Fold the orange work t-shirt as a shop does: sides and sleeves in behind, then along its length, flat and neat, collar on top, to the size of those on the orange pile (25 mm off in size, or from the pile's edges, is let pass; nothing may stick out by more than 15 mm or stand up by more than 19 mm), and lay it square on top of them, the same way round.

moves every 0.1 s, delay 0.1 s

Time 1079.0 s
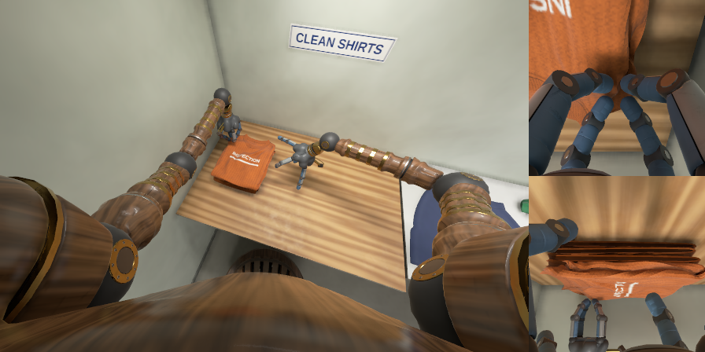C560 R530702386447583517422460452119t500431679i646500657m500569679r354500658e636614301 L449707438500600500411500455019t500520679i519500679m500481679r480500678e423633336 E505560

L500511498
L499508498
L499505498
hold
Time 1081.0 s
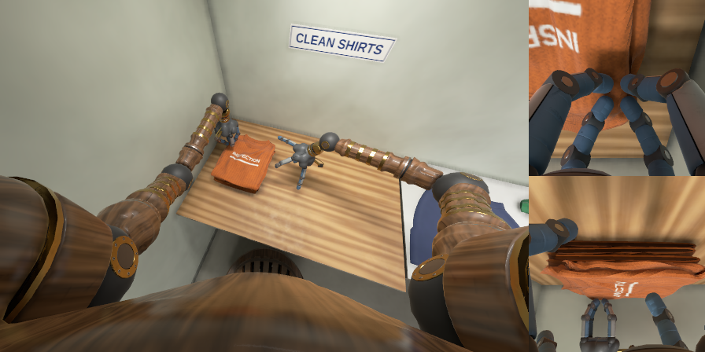C560 R530702387447583517422460452119t500431679i646500657m500569679r354500658e636614301 L447707429500600500411500455019t500520679i519500679m500481679r480500678e418640328 E505560

L499510498
L499507498
L500506498
hold
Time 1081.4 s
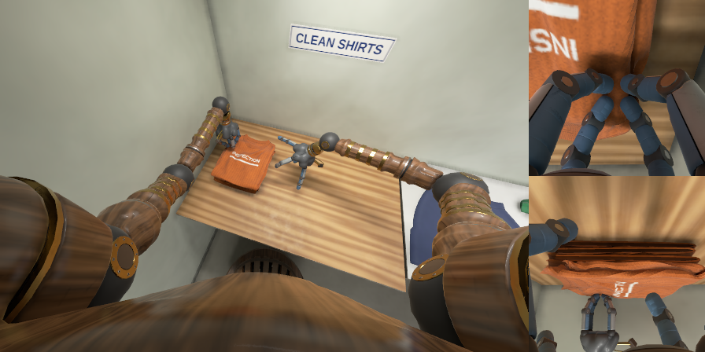C560 R530702387447583517422460451119t500431679i646500657m500569679r354500658e636614301 L447712430500600501411500455019t500520679i519500679m500481679r480500678e419641328 E505560

hold
hold
hold
L499500498
L499495498
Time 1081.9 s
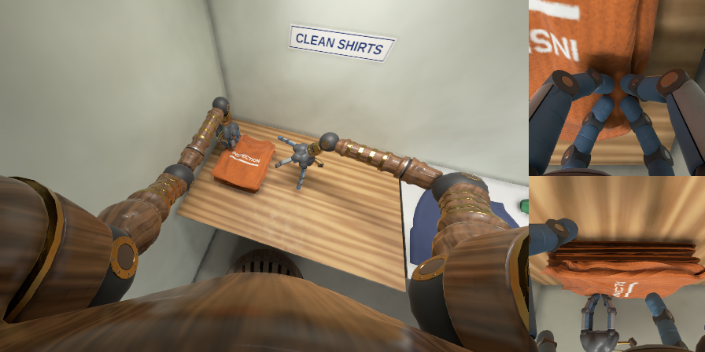C560 R530702387447583517422460452119t500431679i646500657m500569679r354500658e636614302 L447712430500600501411500455019t500520679i518500678m500481679r480500678e419641328 E505560

L499489498
L499483499
L499481499
L500481498
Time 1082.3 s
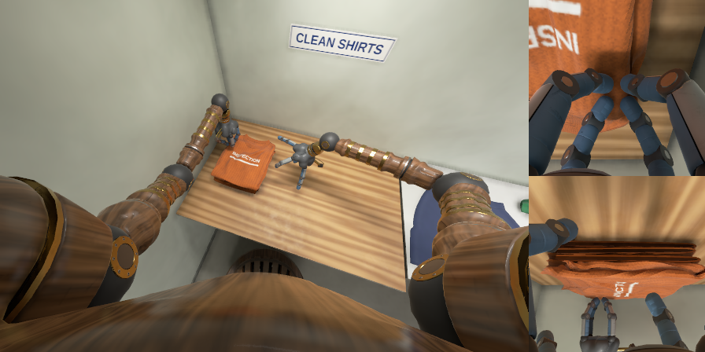C560 R530702386447583517422460452119t500431679i646500657m500569679r354500658e636614301 L447707429500600501411500455019t500520679i519500679m500481679r480500678e418641328 E505560

L500484498
L500488499
L500494499
hold
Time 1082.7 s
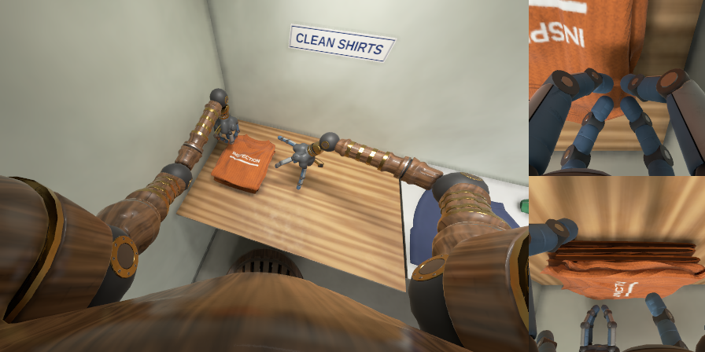C560 R530702387447583517422460452119t500431679i646500657m500569679r354500658e636614301 L447701429500600501411500455019t500520679i519500679m500481679r480500678e418640328 E505560

hold
hold
B496501500
L499499499 B484502500
B468504500
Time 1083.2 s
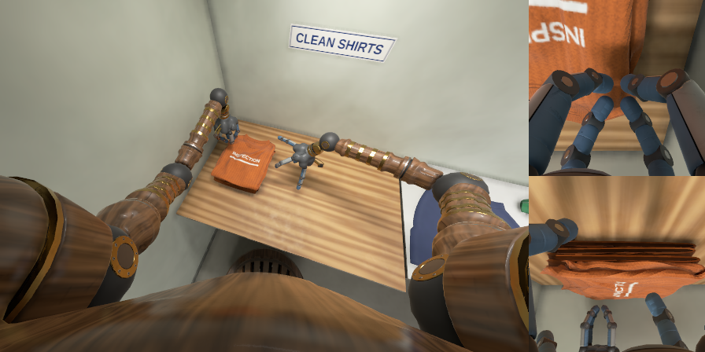C560 R530703386447583517422460452119t500431679i646500657m500569679r354500658e636614301 L447701429500600500411500455019t500520679i519500679m500481679r480500678e417640328 E505560

B456506500
B451507500
B452506500
B462504500
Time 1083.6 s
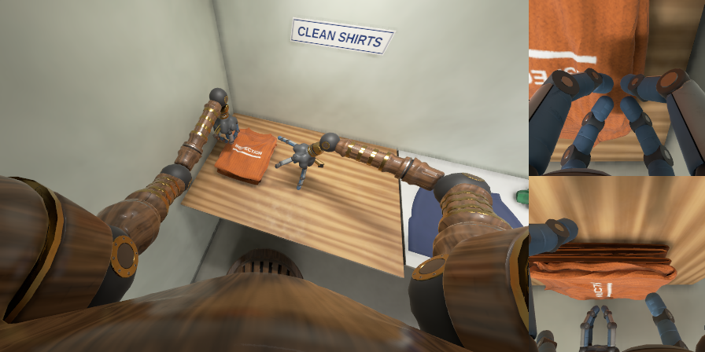C560 R530702385447583518422460451119t500431679i646500657m500569679r354500658e637614300 L447700428500600501411500455019t500520679i519500679m500481679r480500678e417640327 E505560

B478503500
hold
hold
hold
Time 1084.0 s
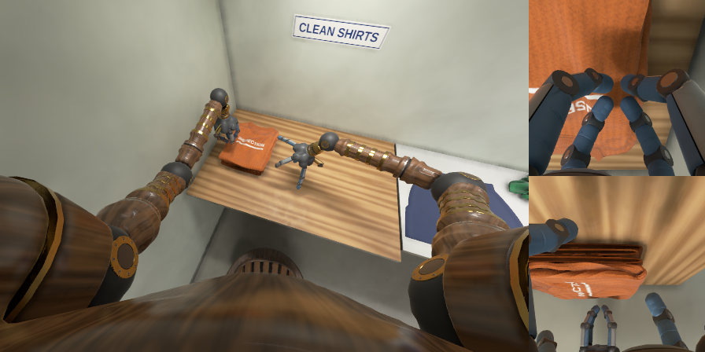C560 R530702389447583518422461452119t500431679i646500657m500570679r354500658e636614305 L448701431500600501411500455019t500520679i519500679m500481679r480500678e419639332 E505560

hold
L499494493
hold
hold
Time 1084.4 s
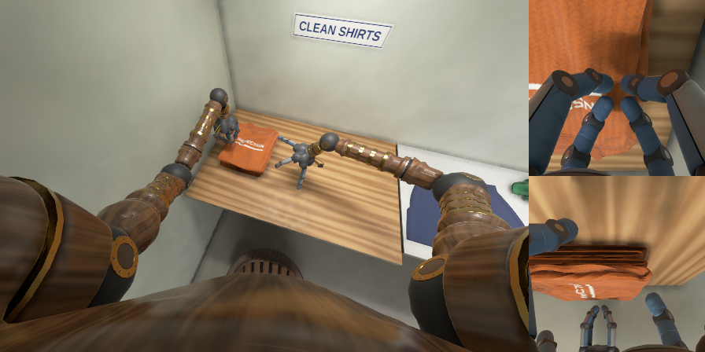C560 R530702386447583517422460451119t500431679i646500657m500570679r354500658e636614300 L447701429500600500411500455019t500520679i519500679m500481679r480500678e417640327 E505560

hold
hold
hold
hold
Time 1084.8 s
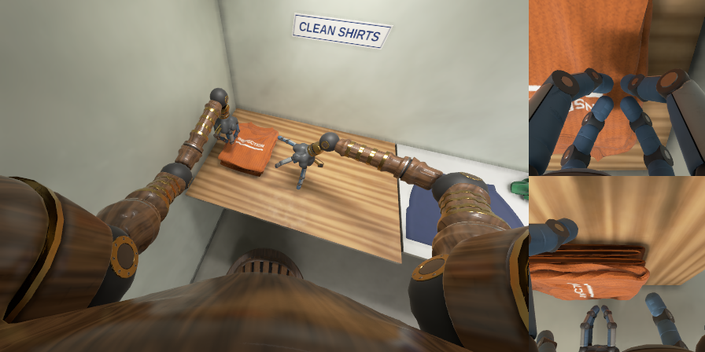C560 R530703387447583517422460452119t500431679i646500657m500570679r354500658e636614301 L447701429500600501411500455019t500520679i519500679m500481679r480500678e418640329 E505560

hold
hold
hold
hold
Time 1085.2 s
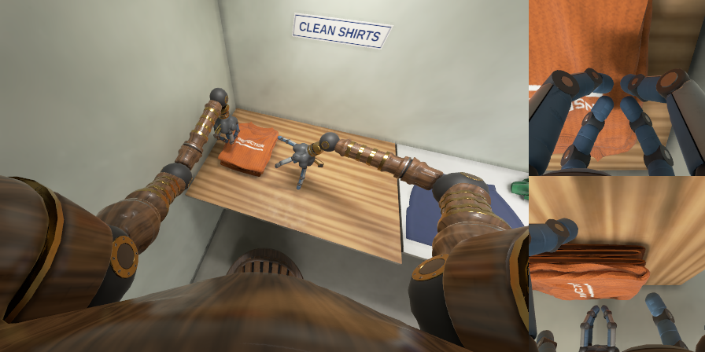C560 R530702386447583517422460451119t500431679i646500657m500570679r354500658e637614301 L447701429500600501411500455019t500520679i519500679m500481679r480500678e418640329 E505560

L499495498
L497489496
L496485494
L496483493
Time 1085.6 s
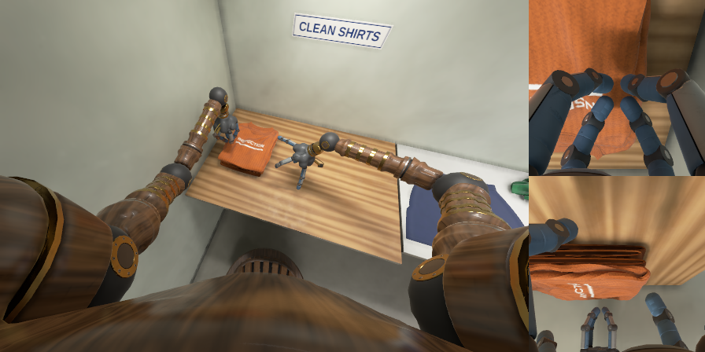C560 R530702386447583517422460452119t500431679i646500657m500570679r354500658e636614301 L447699429500600501411500455019t500520679i519500679m500481679r480500678e417640328 E505560

L495481494
L495482494
L496485495499500500500
L497489496
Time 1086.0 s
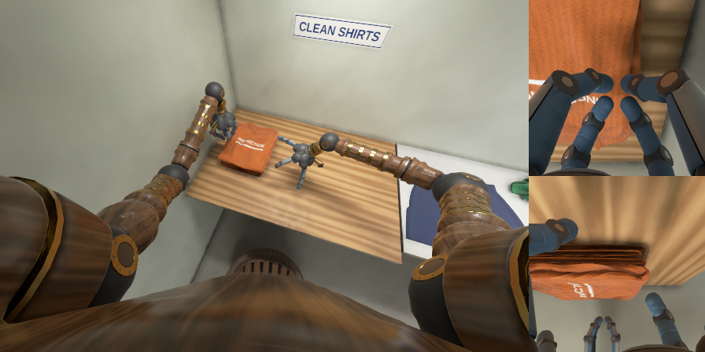C560 R530702387447583517422460452119t500431679i646500657m500570679r354500658e637614301 L445691426500600501411500455019t500520679i519500679m500481679r480500678e415640327 E505560

L498493497
hold
hold
hold
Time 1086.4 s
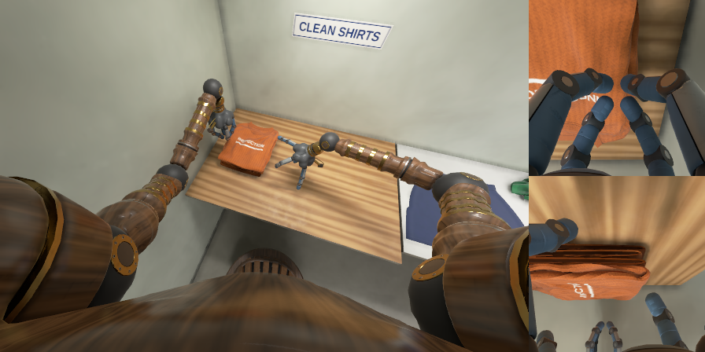C560 R530702387447583517422460452119t500431679i646500657m500570679r354500658e636614301 L444688425500600500411500455019t500520679i519500679m500481679r480500678e414640327 E505560

R499496499499503499500 L500499498t500505500i571500507m500494500r429500508
R497492500498505498500 L500499497t500511500i624500481m500489500r376500481
R496490500496507498500 L500499496t500515500m500484500
R495489500495509497500 L499500495t500517500i559500472m500482500r447500475
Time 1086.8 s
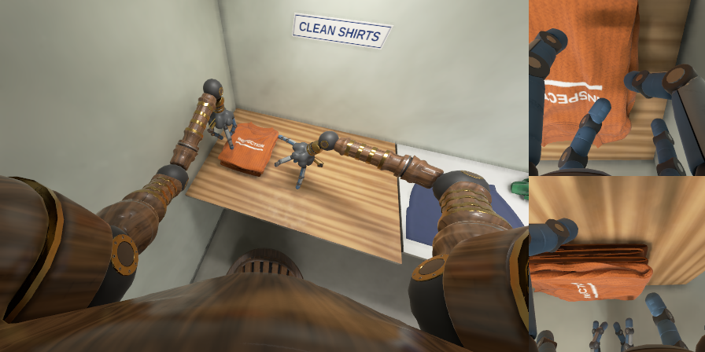C560 R530700387449584518419461457119t500431679i646500657m500570679r354500658e636613302 L444688425500600500411500455034t500528679i610500681m500474678r390500681e414640327 E505560

R493487501495511496500 L499500494t500517500i519500486m500481500r482500487
R492487501494512496500 L499499494t500517500i507500494m500482500r491500493
R492486502493513496500 L499499494t500517500m500482500
R491486503493514495500 L499499493t500517500i502500498m500482500
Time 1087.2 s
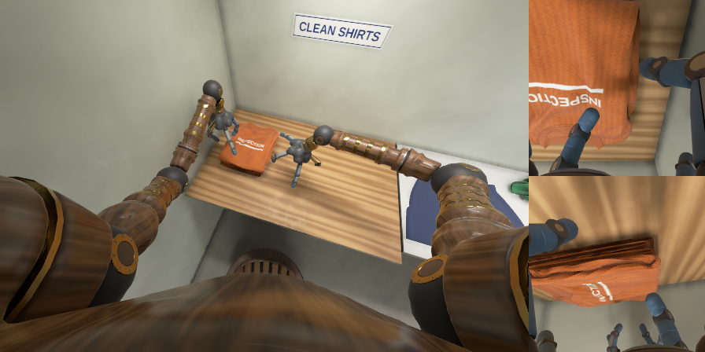C560 R527695388457588518411462475119t500431679i646500657m500570679r354500658e635610307 L444688423500600500411500455079t500550679i645500659m500451679r356500659e414642326 E505560

R489488503493515495500e483490523 L499499492t500517500m500482500
R488489504492515495500 L499499493t500517500m500482500
R488489505492515494500 L500500493t500517500i502500498m500482500
R487491506492515494500 L500500492t500517500i503500497m500482500
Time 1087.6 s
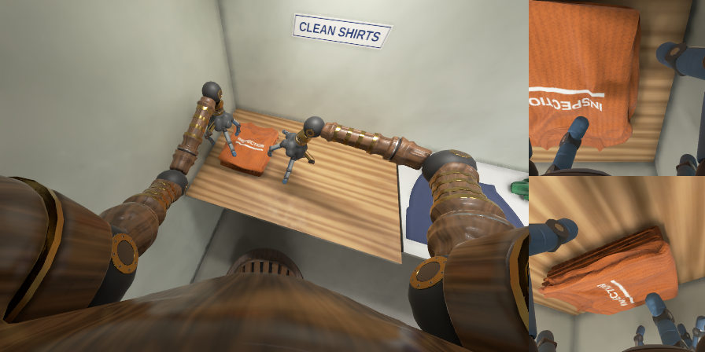C560 R523691390468593516405467501119t500431679i646500657m500570679r354500658e629606315 L444688420500600500411500455124t500572679i644500660m500429679r354500658e414643323 E505560

R487493506493515495500 L499499493t500515500m500484500
R487494506493515495500 L499499493
R488495506493514495500 L499499493
R488496506494512496500 L499499494
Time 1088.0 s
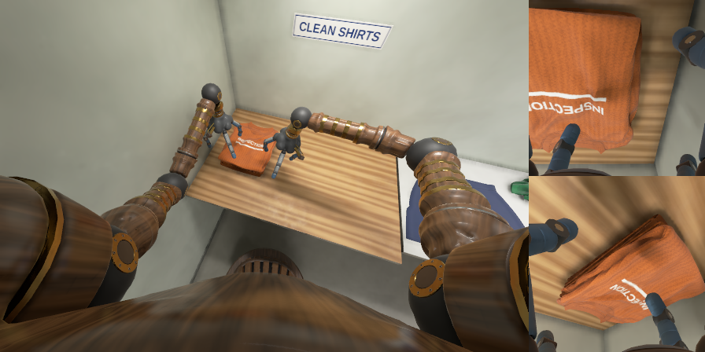C560 R518688393479597511407477527119t500431679i646500657m500570679r354500658e619604324 L444688417500600500411500455159t500590679i644500660m500411679r354500658e413645321 E505560

R489498505495510497500 L500499494
R490499505495509497500e478495515 L501499495
R492499504496508497500 L501499496
R494499503497506498500 L500499497
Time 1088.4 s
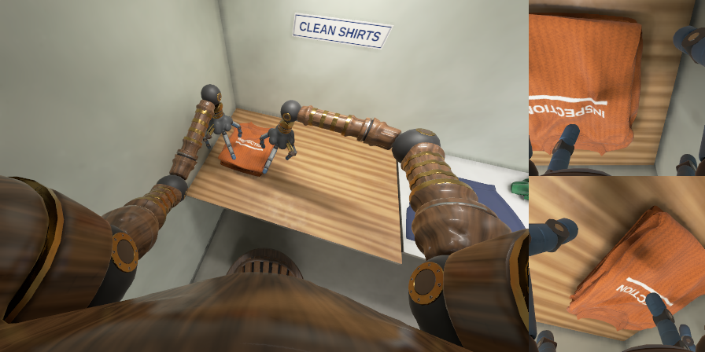C560 R514687396485599505411484543119t500431679i646500657m500570679r354500658e609602331 L444688416500600500411500455160t500590679i644500660m500411679r354500658e413646320 E505560

R497499501499503499500 L500499497
hold
R501499498
hold
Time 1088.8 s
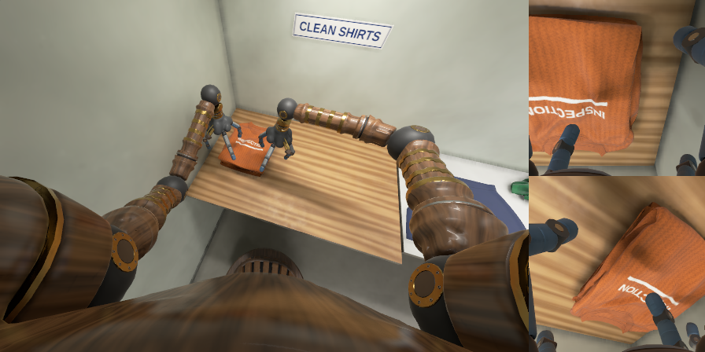C560 R512687396487599504413486547119t500431679i646500657m500570679r354500658e606601333 L444688415500600500411500455160t500590679i644500660m500411679r354500658e413647319 E505560

hold
hold
R501500499
L501498499
hold
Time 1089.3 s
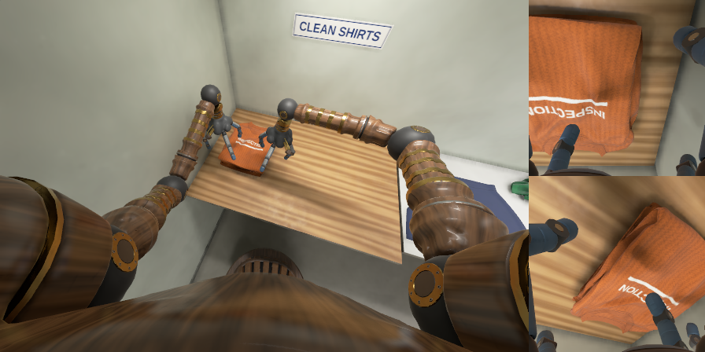C560 R513687396487599504413486547119t500431679i646500657m500570679r354500658e606601333 L444688415500600500411500455160t500590679i644500660m500411679r354500658e413647319 E505560

hold
hold
B497497500
B489488500
B480478500
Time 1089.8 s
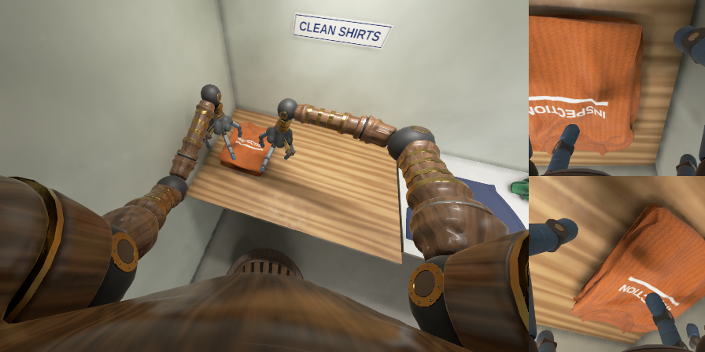C560 R513687396487599504413486547119t500431679i646500657m500570679r354500658e607601333 L444688415500600500411500455160t500590679i644500660m500411679r354500658e414647319 E505560

B477474500
B482480500
L501499499500500500500 B492491500
hold
